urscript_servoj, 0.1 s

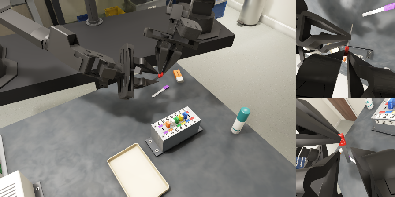R joints 43 38 70 65 42 130, 445 62 113, 4 86 -50, 82 -32 -48, 24. L joints 43 19 83 5 46 30, 462 81 146, 36 -42 -83, 24 91 -35, 6. Camera 878 -126 534, -63 25 -74, 37 93 -1
servoj([0.7574, 0.6706, 1.2142, 1.1307, 0.7282, 2.2755]) # right
rq_move(163) # right
servoj([0.7464, 0.3272, 1.4405, 0.0873, 0.7946, 0.5286]) # left
rq_move(232) # left

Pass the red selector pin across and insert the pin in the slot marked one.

servoj([0.7529, 0.6535, 1.2349, 1.1292, 0.7350, 2.2673]) # right
rq_move(255) # left
